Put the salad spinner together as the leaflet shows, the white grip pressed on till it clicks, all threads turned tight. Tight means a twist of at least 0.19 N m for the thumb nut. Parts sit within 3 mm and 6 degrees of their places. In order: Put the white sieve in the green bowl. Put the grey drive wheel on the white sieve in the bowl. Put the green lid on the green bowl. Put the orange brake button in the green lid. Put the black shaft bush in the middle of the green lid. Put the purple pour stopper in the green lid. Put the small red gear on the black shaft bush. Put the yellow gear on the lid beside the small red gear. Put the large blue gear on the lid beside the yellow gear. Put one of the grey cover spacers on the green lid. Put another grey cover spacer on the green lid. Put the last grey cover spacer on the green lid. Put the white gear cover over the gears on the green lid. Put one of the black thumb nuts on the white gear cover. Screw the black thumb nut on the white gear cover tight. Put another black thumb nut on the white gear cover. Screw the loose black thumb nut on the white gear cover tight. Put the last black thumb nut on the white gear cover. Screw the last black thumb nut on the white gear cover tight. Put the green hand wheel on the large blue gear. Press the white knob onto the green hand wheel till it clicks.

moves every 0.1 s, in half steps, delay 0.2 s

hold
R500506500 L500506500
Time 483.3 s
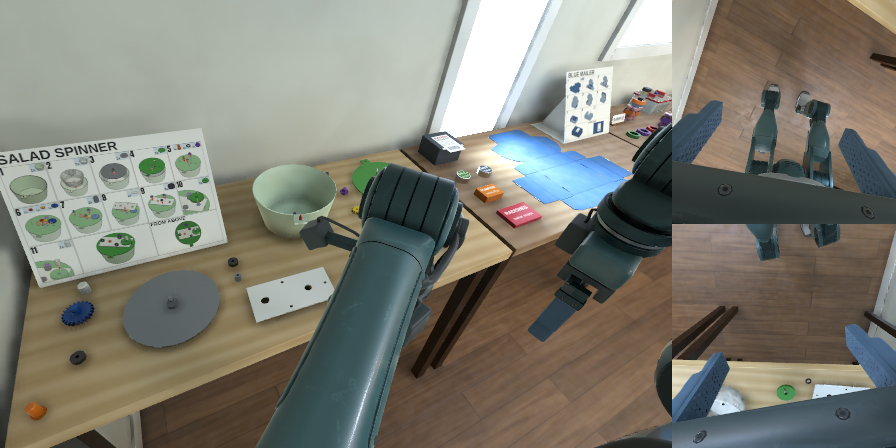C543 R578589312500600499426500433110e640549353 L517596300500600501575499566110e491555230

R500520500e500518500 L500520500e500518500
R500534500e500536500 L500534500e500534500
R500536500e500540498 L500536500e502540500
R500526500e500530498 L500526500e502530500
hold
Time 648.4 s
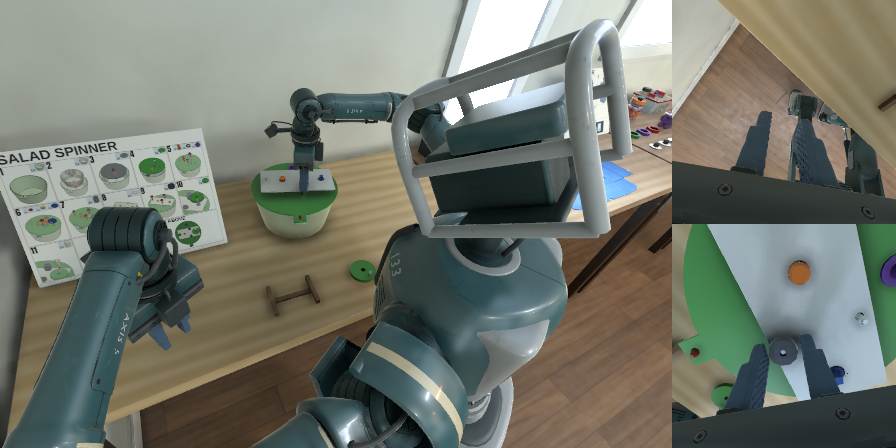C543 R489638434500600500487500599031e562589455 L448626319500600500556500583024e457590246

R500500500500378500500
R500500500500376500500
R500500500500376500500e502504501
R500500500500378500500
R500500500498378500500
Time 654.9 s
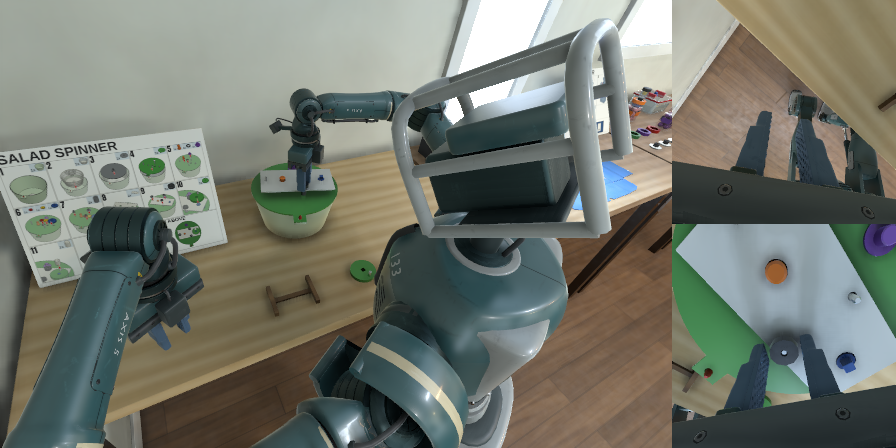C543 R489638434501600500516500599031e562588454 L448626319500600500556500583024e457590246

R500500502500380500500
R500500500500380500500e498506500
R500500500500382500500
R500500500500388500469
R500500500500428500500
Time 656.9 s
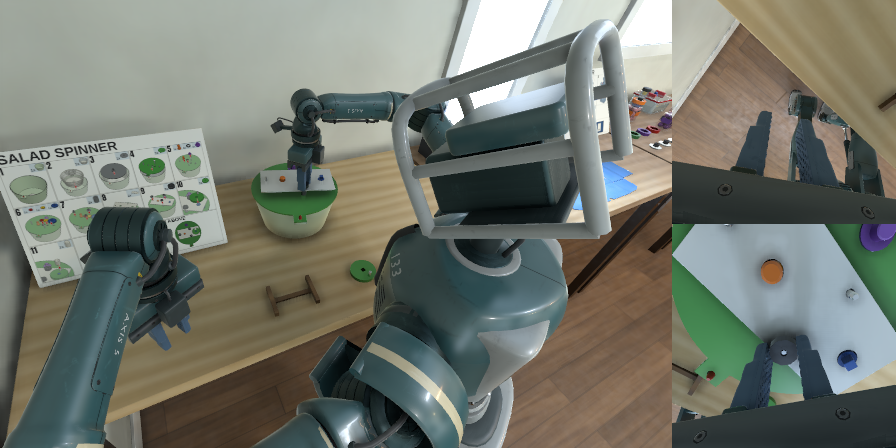C543 R489638434500600499540501592024e562589455 L448626319500600500556500583024e457590246

R500508500500574498500
R500508500500574498500
R500508500500572500500
R500508500502572500500e501490498
R500508500500574498500e499488496
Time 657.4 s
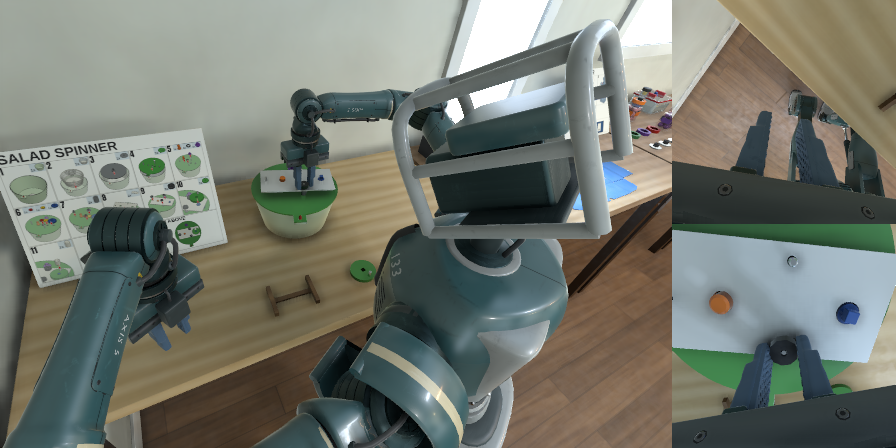C543 R489638434500600499590500543024e562587454 L448626319500600500556500583024e457590246

R500508500500570498500
R500508502500546498500
hold
hold
hold
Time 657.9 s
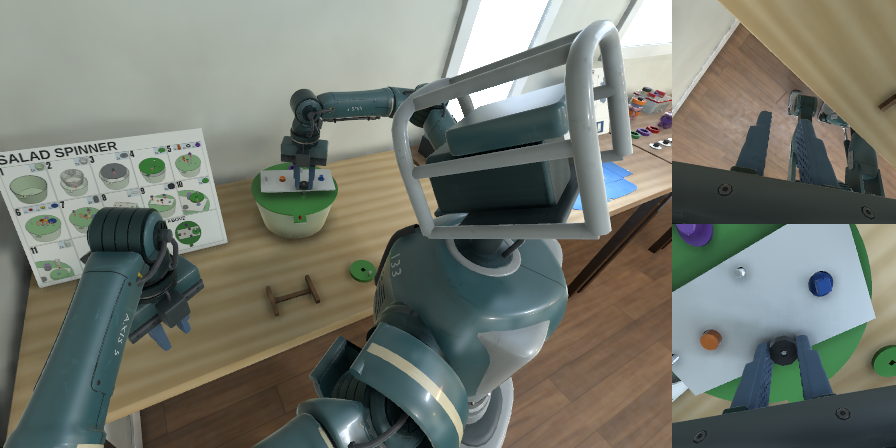C543 R489638434500600500600500493024e562585454 L448626318500600500556500583024e457590246

R500508502500502500510
hold
R500504500
hold
R500490500
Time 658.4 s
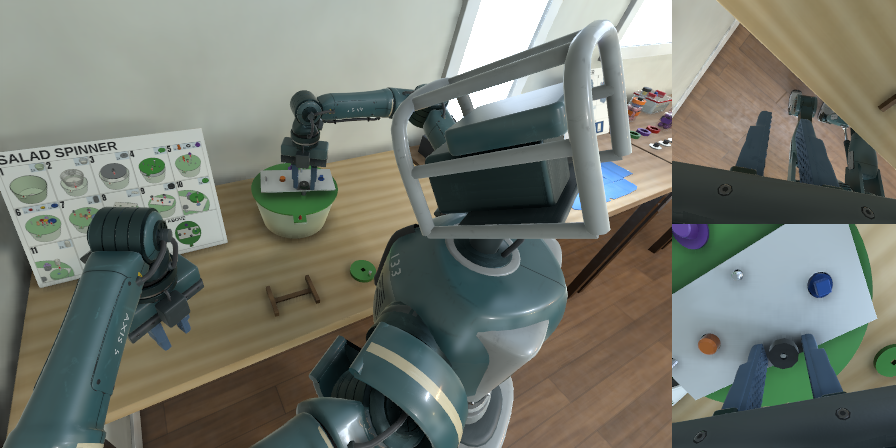C543 R489639434500600499600500492034e562585454 L448626319500600500556500583024e457590246

R500474500
R497460511502496500500
R495454528504488501500
R489458556507474502509
R484468586511460503500
R480480608515450502500
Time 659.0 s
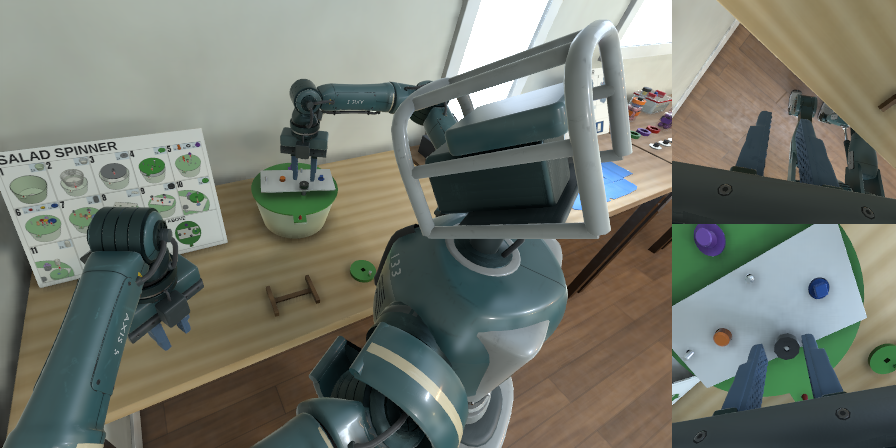C543 R489632436500600501600500496034e562583453 L448626319500600500556500583024e457590246

R477486615517448504500
R477500613518444506500
R478516609518440506500
R478542600518438508500
R479566588517438512500
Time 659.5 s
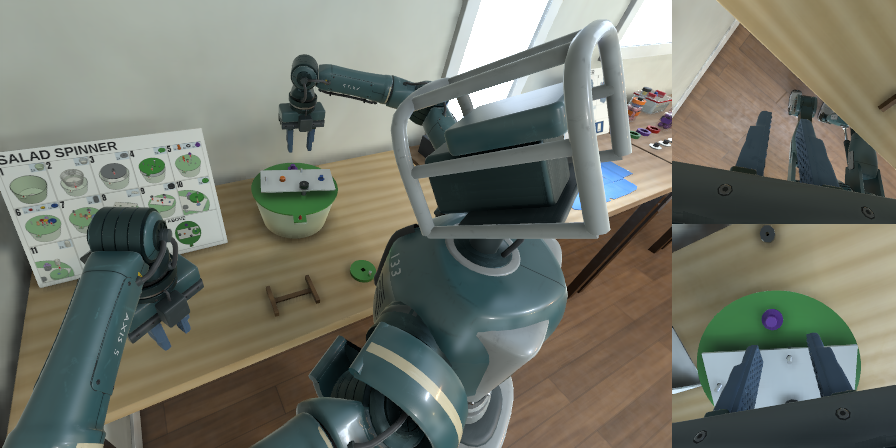C543 R483626463493599512592502538043e562583453 L448626319500600500556500583024e457590246

R481584571514440515500
R483596558512444516500
R485600547510448516500e520548514
R485596541510452514500e516546508
R489580532509460512500
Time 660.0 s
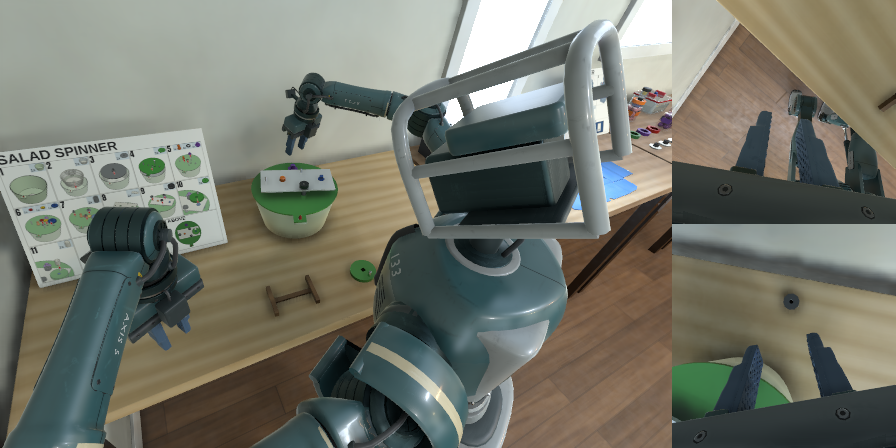C543 R478643484475595517560501580043e565594457 L448626319500600500556500583024e457590246

R493560522506470509500
R496534516503482505500
R498514507
hold
hold
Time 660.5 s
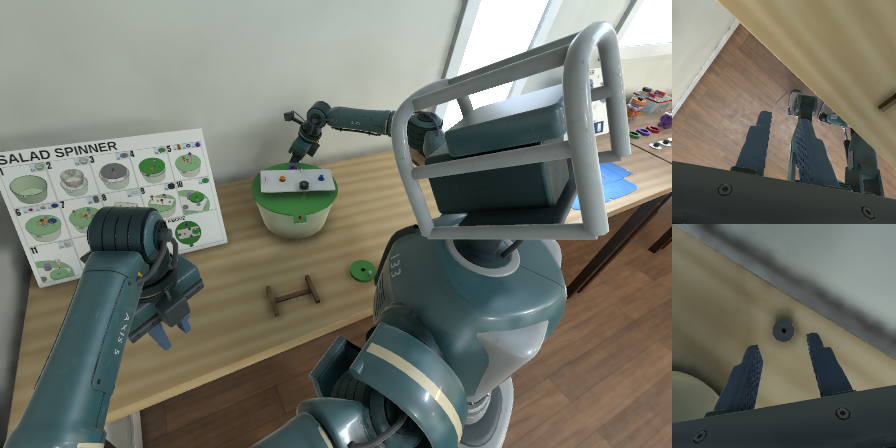C543 R475662492462591513532500595043e567604458 L448626319500600500556500583024e457590246

hold
R498504500501498506500
R498510500503494514500
R496518499508490523500
R494522500509488529500
